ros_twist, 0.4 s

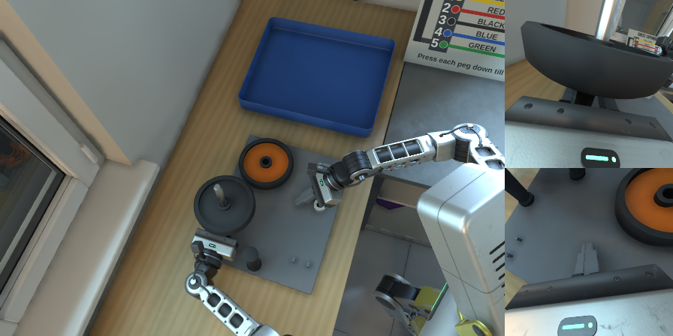R 499 -103 27, 46 54 -70, 76 -65 0, 0. L 632 46 81, 29 -96 0, -96 -29 0, 32. Base. Camera 242 287 1246, 32 -30 -90, -81 -58 -9

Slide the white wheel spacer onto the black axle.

right_twist: {linear: {x: -0.008, y: -0.007, z: 0.023}, angular: {x: -0.02, y: 0.01, z: 0.17}}
right_gripper: {position: 0.040}
left_twist: {linear: {x: 0.000, y: 0.000, z: 0.000}, angular: {x: 0.00, y: 0.00, z: 0.00}}
left_gripper: {position: 0.000}
cmd_vel: {linear: {x: 0.000, y: 0.000}, angular: {z: 0.000}}
